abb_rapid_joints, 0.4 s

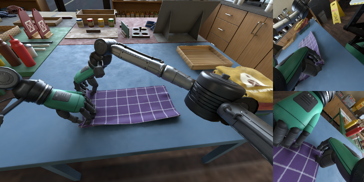R joints 91 4 -73 63 90 -68 -37, 563 144 13, 1 -2 -100, 0 100 -2, 10, tips 16 39 120, 21 62 124, 4 65 124, -13 65 122, -28 67 110. L joints 86 71 -76 119 115 -59 -52, 429 144 13, -1 -10 -99, -1 99 -10, 8, tips 16 -40 120, 21 -61 124, 4 -65 124, -12 -64 122, -27 -66 109. Torso joints 140. Base. Head -6 30. Camera 205 -9 377, 70 -9 -71, -10 -99 3
T_ROB_R: MoveAbsJ [90.9,3.6,-73.1,63.2,90.1,-67.5,-36.8], vmax, fine, tool0;
T_ROB_R: g_MoveTo 9.6;
T_ROB_R: Set_thumb [16.4,39.3,120.4];
T_ROB_R: Set_index [21.0,62.4,123.5];
T_ROB_R: Set_middle [3.7,65.4,123.6];
T_ROB_R: Set_ring [-12.7,64.9,121.9];
T_ROB_R: Set_little [-28.0,66.7,109.6];
T_ROB_L: MoveAbsJ [85.5,71.4,-76.5,119.2,115.0,-58.7,-52.2], vmax, fine, tool0;
T_ROB_L: g_MoveTo 7.9;
T_ROB_L: Set_thumb [16.3,-40.2,120.4];
T_ROB_L: Set_index [21.0,-61.3,123.6];
T_ROB_L: Set_middle [4.1,-64.9,123.7];
T_ROB_L: Set_ring [-12.2,-64.1,121.7];
T_ROB_L: Set_little [-27.5,-66.1,109.5];
Set_torso [140.1];
Set_base [0.0,0.0,0.0];
Set_head [-6.0,29.9];

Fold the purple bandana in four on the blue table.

T_ROB_R: MoveAbsJ [90.8,4.1,-73.1,63.6,90.1,-67.8,-36.9], vmax, fine, tool0;
T_ROB_R: g_MoveTo 0.0;
T_ROB_R: Set_thumb [16.5,44.1,120.2];
T_ROB_R: Set_index [21.0,56.4,123.2];
T_ROB_R: Set_middle [3.7,61.1,123.8];
T_ROB_R: Set_ring [-12.7,60.7,121.9];
T_ROB_R: Set_little [-27.0,61.7,109.6];
T_ROB_L: MoveAbsJ [85.6,70.9,-76.5,119.3,114.6,-58.6,-51.7], vmax, fine, tool0;
T_ROB_L: g_MoveTo 0.0;
T_ROB_L: Set_thumb [16.3,-46.0,119.5];
T_ROB_L: Set_index [21.0,-56.4,122.6];
T_ROB_L: Set_middle [4.1,-60.0,123.9];
T_ROB_L: Set_ring [-12.2,-58.8,121.7];
T_ROB_L: Set_little [-27.5,-61.1,109.5];
Set_base [0.2,0.1,0.0];
